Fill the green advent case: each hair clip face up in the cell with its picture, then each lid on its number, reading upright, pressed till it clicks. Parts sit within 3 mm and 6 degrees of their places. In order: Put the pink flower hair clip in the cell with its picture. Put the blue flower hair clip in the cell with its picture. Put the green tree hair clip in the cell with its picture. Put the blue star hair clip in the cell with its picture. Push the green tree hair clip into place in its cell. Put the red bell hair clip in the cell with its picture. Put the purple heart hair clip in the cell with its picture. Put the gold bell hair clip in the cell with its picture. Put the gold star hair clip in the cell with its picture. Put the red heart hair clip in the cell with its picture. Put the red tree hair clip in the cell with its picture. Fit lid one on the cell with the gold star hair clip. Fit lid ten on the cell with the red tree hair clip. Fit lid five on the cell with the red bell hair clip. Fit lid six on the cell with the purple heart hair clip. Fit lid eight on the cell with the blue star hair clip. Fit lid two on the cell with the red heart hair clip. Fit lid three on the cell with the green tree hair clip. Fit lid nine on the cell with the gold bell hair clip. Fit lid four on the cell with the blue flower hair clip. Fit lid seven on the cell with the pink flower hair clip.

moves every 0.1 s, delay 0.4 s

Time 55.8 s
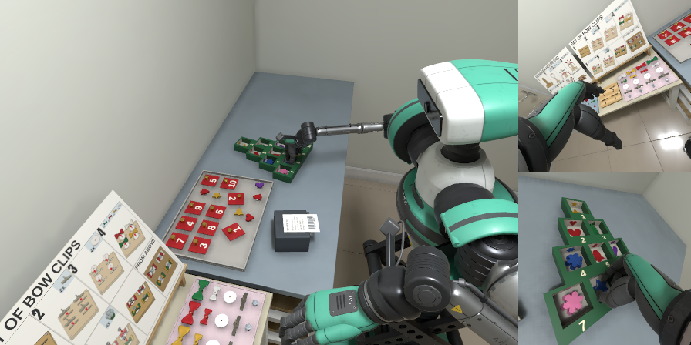C540 R529724532490599493477505597011t515528625i515565626m507543573r490541564l478539558e625674519 L524642314500600500600500491096t515512623i521394624m504394625r487393622l472396602e615630275

Rt501500500
Rt500502500m499500501r500499501l501500501
hold
Rr500499501l500500501
R500498500m500500501r500500501l500500501
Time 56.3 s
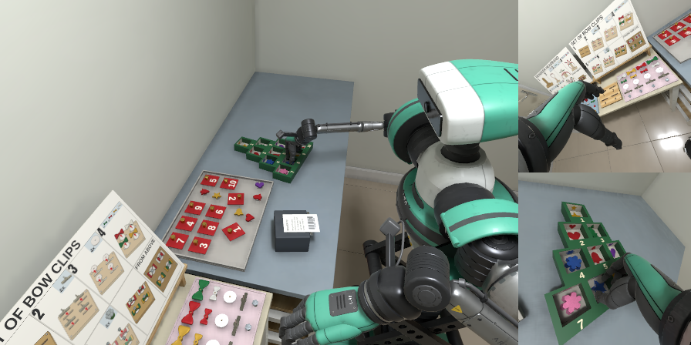C540 R529721532490599493477505597013t515526625i515565626m507543573r490541564l478539558e625673520 L524642314500600500600500491096t515512623i521394624m504394625r487393622l472396602e615630275

R500494500
R500488500
R500480500
R500476500
R499474500e498492505
R500479500e498493504
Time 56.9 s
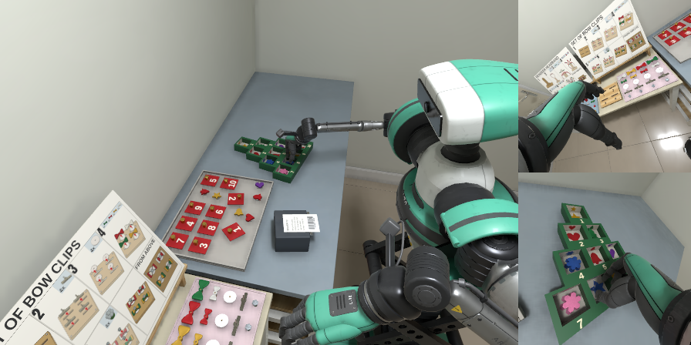C540 R529720532490599493477505597011t515528625i515565626m506543574r490540566l479539559e625673520 L524642314500600500600500491096t515512623i521394624m504394625r487393622l472396602e615630275

R500485500e498495503
R500492500
hold
hold
hold
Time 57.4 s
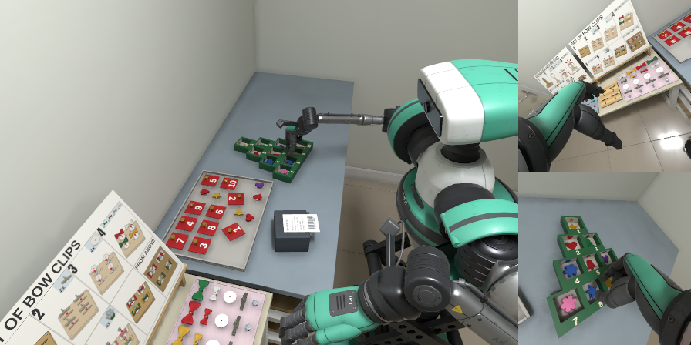C540 R529708532490599493477505597011t515528625i515565626m506543574r490540566l479539559e624669522 L524642314500600500600500491096t515512623i521394624m504394625r487393622l472396602e615629275

Rt504502500i500503500m500500501
Rt528514497i499526500m499501514r500499505l500500501
Rt546533485i504553491m497529546r498509535l499500516
Rt545549468i508563479m496582544r493551554l492521540
Rt520557457i509545478m498601514r493595531l483565536
Rt496546462i508526481m501576485r495589500l481579510
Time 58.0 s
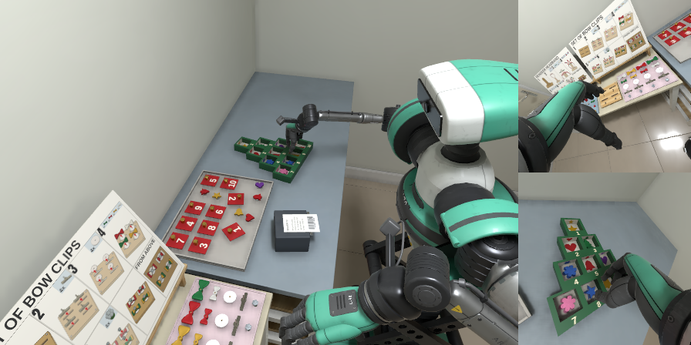C540 R529707532490599493477505597011t518529625i515567626m506543575r490540566l479539559e624669522 L524642314500600500600500491096t515512623i521394624m504394625r487393622l472396602e615630275

Rt487528478i505512489m502532482l487560486
Rt495509492i503505496m501507495r500513491l497521488
Rt496497506i502494506m500475515r500493505l499505495
Rt493488514i503485513m501420513r502451517l502484511
Rt484482517i502476518m501397472r506409492l511440511
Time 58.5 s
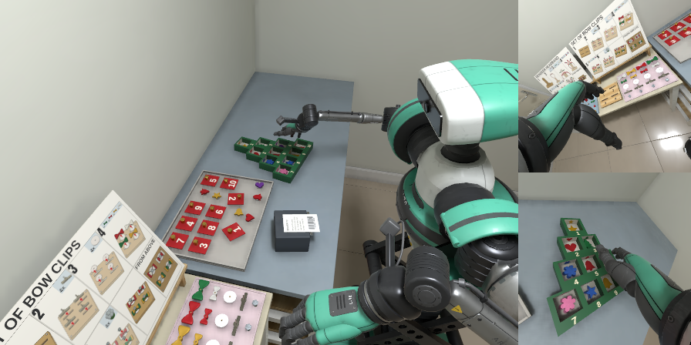C540 R529707532490599493477505597028t564598578i525638602m504644610r483632609l461608598e624669522 L524642314500600500600500491096t515512623i521394624m504394625r487393622l472396602e615630275

Rt477480516i502482512m501424444r507414453l518420479
Rt481489507i501488507m500471449r507453439l514439457
Rt490495502i500490504l509478459
Rt497498498m500500493l503499483
Rt500497500m500501495l502501494
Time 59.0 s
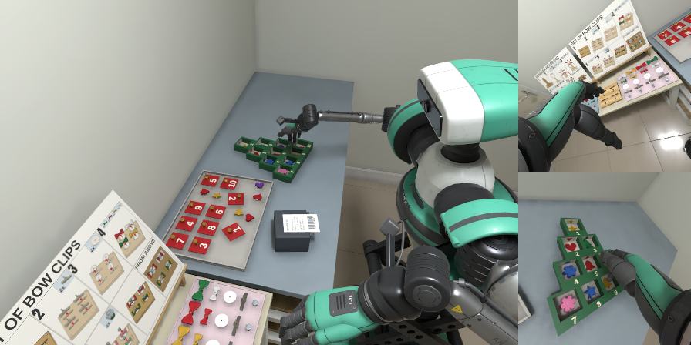C540 R529707532490599493477505597000t548588591i529623615m505550604r485562613l467578604e624669522 L524642314500600500600500491096t515512623i521394624m504394625r487393622l472396602e615630275

Rr500500499l501501495
R501500500499498500500t500498500l500500498
R503500500499495500500l500500498
R506500500500491499500t499500500l500501499
R508500499500487499500l500501499
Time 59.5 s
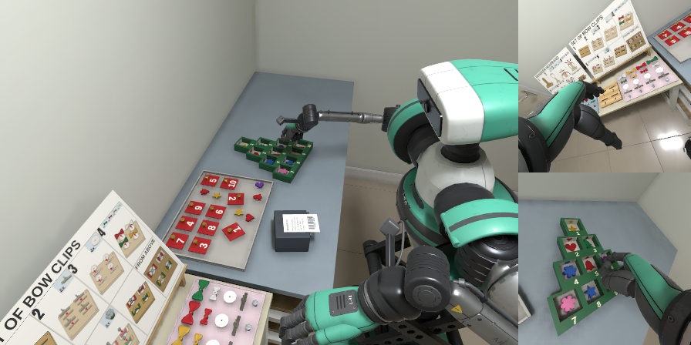C540 R529707532490599493477505597000t533579594i529610621m505540565r490537559l478537557e624669522 L524642314500600500600500491096t515512623i521394624m504394625r487393622l472396602e615630275

R509499499499483499500
R510499499499482498500
R510500499500481498500
R510500499500481498500
R511500499500481498500
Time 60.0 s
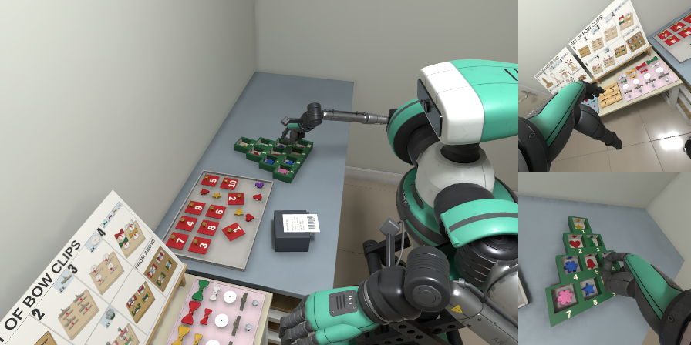C540 R531707532493599491463506593000t533578595i529610621m505540564r490537559l478538554e628670521 L524642314500600500600500491096t515512623i521394624m504394625r487393622l472396602e615630275

R511500499500481498500
R511501499500481498500
R510502499500481498500
R509504499500481498500e512496497
R509505499500481498500
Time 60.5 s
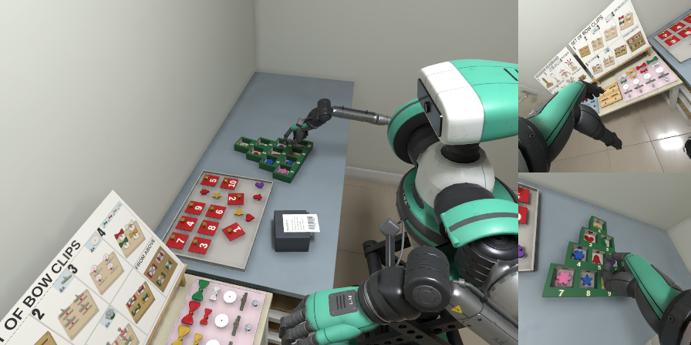C540 R537707531500599489434508575000t532578595i529610621m505540564r490537559l478538555e637672517 L524642314500600500600500491096t515512623i521394624m504394625r487393622l472396602e615630275

R508506499500481498500
R507508499501481498500
R505509500501481499500
R504510500501481499500
R503510499501482499500
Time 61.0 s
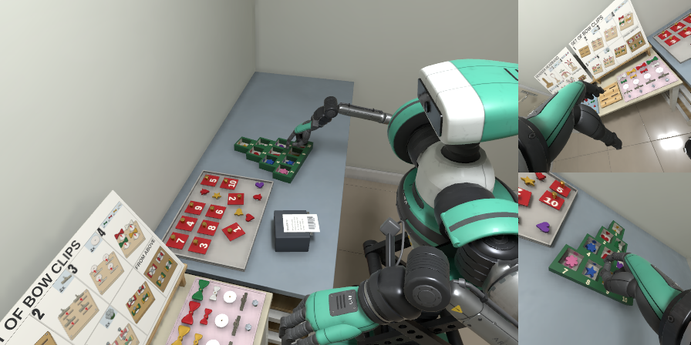C540 R542708531507599491413510548000t532578595i529610621m505540564r490537559l478538555e643671515 L524642314500600500600500491096t515512623i521394624m504394625r487393622l472396602e615629275

R502509499501484498500
R501507499501487499500
R500507500501490499500
R500507500
R500506500500498500500
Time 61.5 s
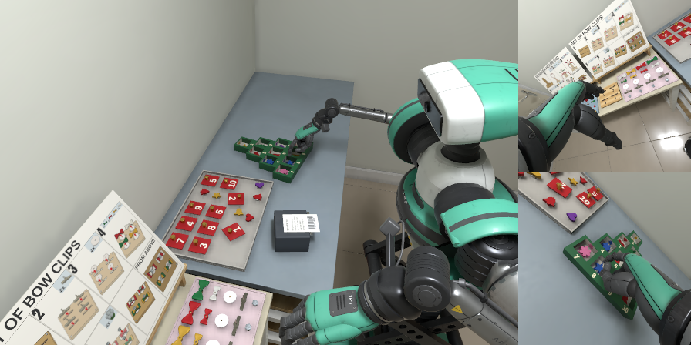C540 R544713531511599496402512516000t532578595i529610621m505540564r490537559l478538555e645670515 L524642314500600500600500491096t515512623i521394624m504394625r487393622l472396602e615629275

hold
hold
hold
hold
hold
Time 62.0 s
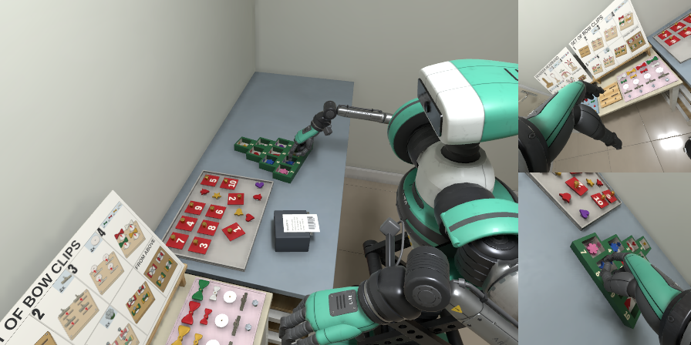C540 R545717531513599499401513504000t532578595i529610621m505540564r490537559l478538555e645669515 L524642314500600500600500491096t515512623i521394624m504394625r487393622l472396602e615629275

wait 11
R500500499
R500501499
R500504499
R500508500
R500511500
R500512500
R501511500
R500509500
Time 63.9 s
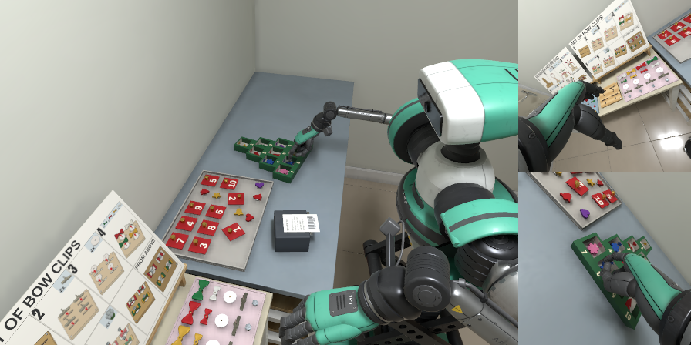C540 R545718530513599499401513504000t532578595i529610621m505540564r490537559l478538555e645669515 L524642314500600500600500491096t515512623i521394624m504394625r487393622l472396602e615629275

R500506500
R499502500e499496503
R499500501e499496503
R498500501
R498500501
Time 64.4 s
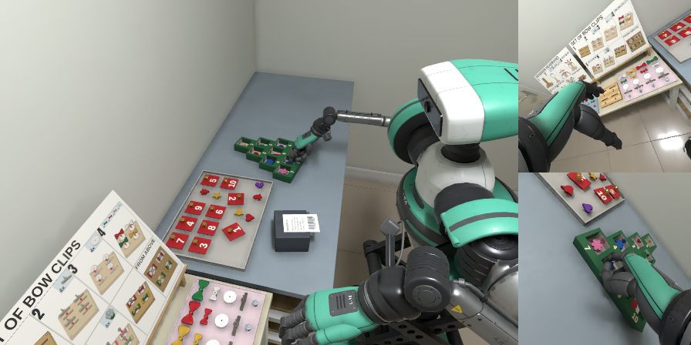C540 R545723530513599499401513504000t532578595i529610621m505540564r490537559l478538555e645670515 L524642314500600500600500491096t515512623i521394624m504394625r487393622l472396602e615629275

hold
hold
hold
R501499499
R501497499
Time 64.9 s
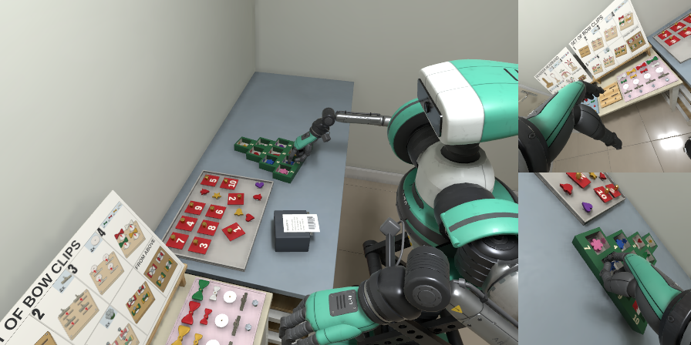C540 R544724531513599499401513504000t532578595i529610621m505540564r490537559l478538555e644669516 L524642314500600500600500491096t515512623i521394624m504394625r487393622l472396602e615630275

R501493500
R500488500
R500485500
R500486500
R500489500
R500494500
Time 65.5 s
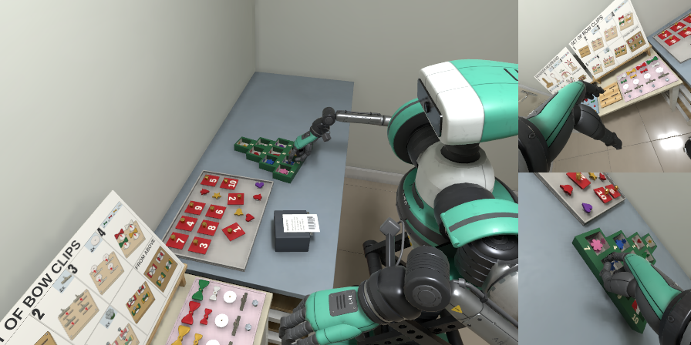C540 R544723530513599499401513504000t532578595i529610621m505540564r490537559l478538555e644669516 L524642314500600500600500491096t515512623i521394624m504394625r487393622l472396602e615630275

hold
hold
hold
Re500504498
Re497511495
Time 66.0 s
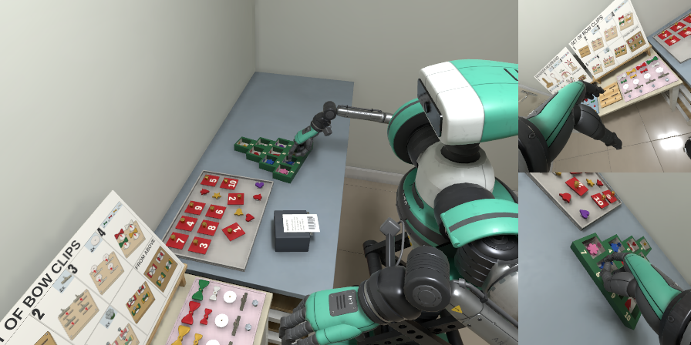C540 R544717530513599499401513504000t532578595i529610621m505540564r490537559l478538555e644669516 L524642314500600500600500491096t515512623i521394624m504394625r487393622l472396602e615630275

Re496518491
Re496516492
hold
hold
R500499500
R500497500500501500500
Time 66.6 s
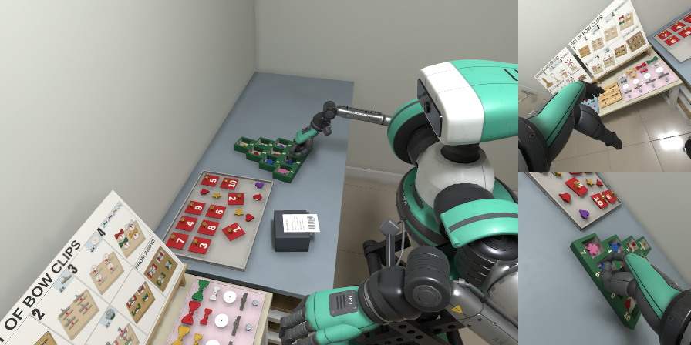C540 R544717531513599499401513504000t532578595i529610621m505540564r490537559l478538555e644673514 L524642314500600500600500491096t515512623i521394624m504394625r487393622l472396602e615630275

R498493501500503500500
R493488505500506500500
R487485510500510500500
R479487516500514500500
R472490520500516500500
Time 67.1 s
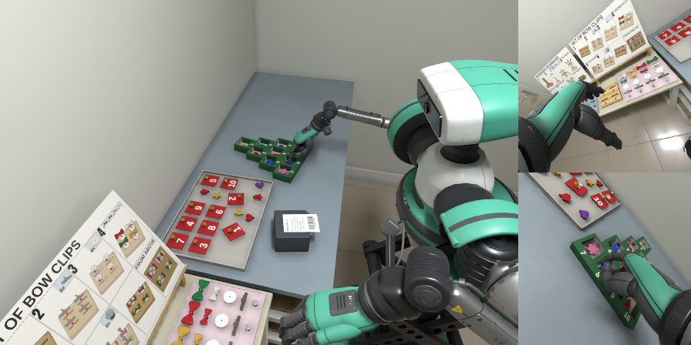C540 R544716531513599499401513505000t532578595i529610621m505540564r490537559l478538555e643675513 L524642314500600500600500491096t515512623i521394624m504394625r487393622l472396602e615630275

R468494523500517500500
R467497524500518500500
R467499524501518501500
R467500523501518501500
R468502523501517501500
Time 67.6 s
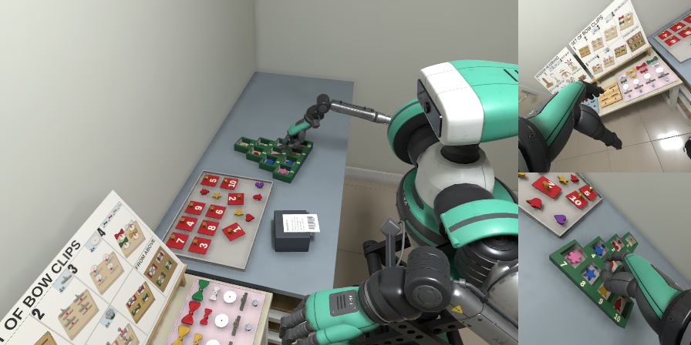C540 R536711536513599496404513524000t532578595i529610621m505540564r490537559l478538555e635672518 L524642314500600500600500491096t515512623i521394624m504394625r487393622l472396602e615630275

R471503523501517501500
R477506518501514501500
R482509512501511501500
R490512505
R496510501500503501500
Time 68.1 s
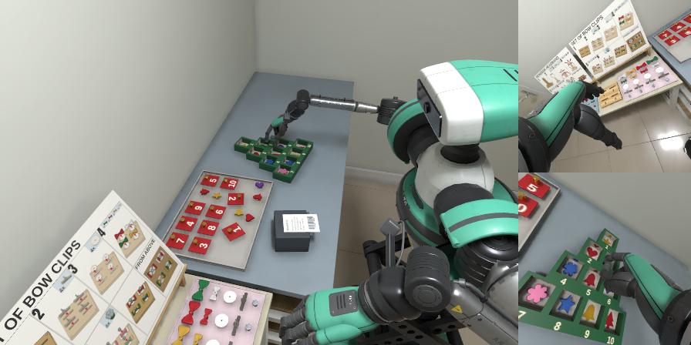C540 R517711550511599492418514555000t532578595i529610621m505540564r490537559l478538555e614661526 L524642314500600500600500491096t515512623i521394624m504394625r487393622l472396602e615630275

hold
R500502499
hold
hold
R501500500
